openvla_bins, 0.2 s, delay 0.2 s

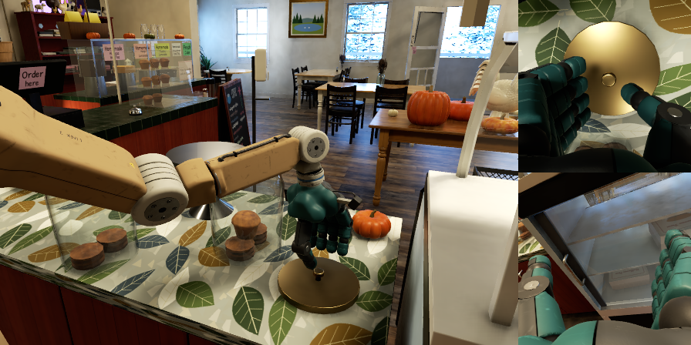R 359 429 155, 28 -18 94, 88 43 -18, 156, tips 0 -96 181, 43 93 184, 14 93 184, -14 93 184, -43 93 184. L 142 186 848, 15 93 34, -61 36 -70, 48, tips 0 38 180, 43 -35 183, 14 -35 183, -14 -35 183, -43 -35 183. Camera 569, 0 -94 -35

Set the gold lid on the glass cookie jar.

128 128 128 128 128 128 255 128 128 128 128 128 128 128 128 128 128 128 128 128 128 128 128 141 132 128 128 128 80 128 128 128 128 128 128 128 128 128 128 128 128 128 128 128
